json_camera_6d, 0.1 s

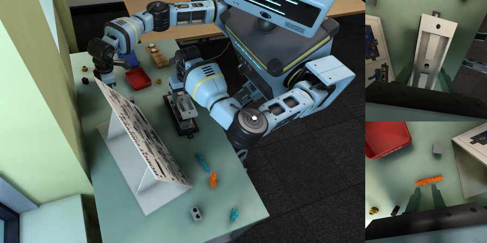R -309 -133 1060, -10 58 81, 40 77 -50, 27. L 1 -92 1007, -8 58 81, 94 -24 26, 60. Base. Camera 874, 9 -58 -81
{"right": {"position": [-0.309, -0.133, 1.060], "rotation": [0.910, -0.279, 0.306, 0.403, 0.767, -0.499], "gripper": 0.027}, "left": {"position": [0.001, -0.092, 1.007], "rotation": [-0.344, -0.781, 0.521, 0.935, -0.235, 0.265], "gripper": 0.060}, "base": [0.000, 0.000, 0.000]}

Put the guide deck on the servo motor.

{"right": {"position": [-0.309, -0.133, 1.060], "rotation": [0.910, -0.279, 0.307, 0.403, 0.767, -0.499], "gripper": 0.027}, "left": {"position": [0.000, -0.089, 1.014], "rotation": [-0.344, -0.782, 0.520, 0.935, -0.234, 0.265], "gripper": 0.050}, "base": [0.000, 0.000, 0.000]}
